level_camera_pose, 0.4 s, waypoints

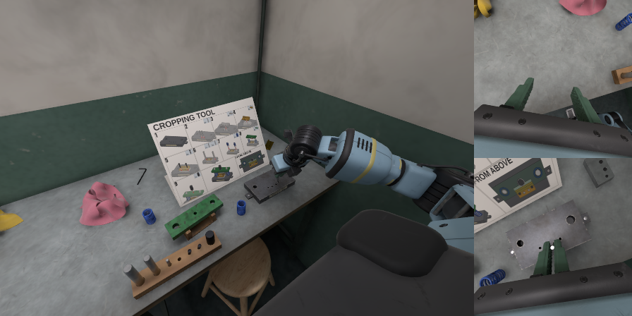R 153 461 477, -14 92 38, 94 0 35, 6. L -469 399 43, -5 89 46, 99 0 10, 68. Base. Head -32 39. Camera 545, 0 63 78, 100 0 0
R538615369486592538594500535006 L383600261495589546599500510068 B500500500 E500500

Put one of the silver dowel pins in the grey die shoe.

R538616369486592538594500535000
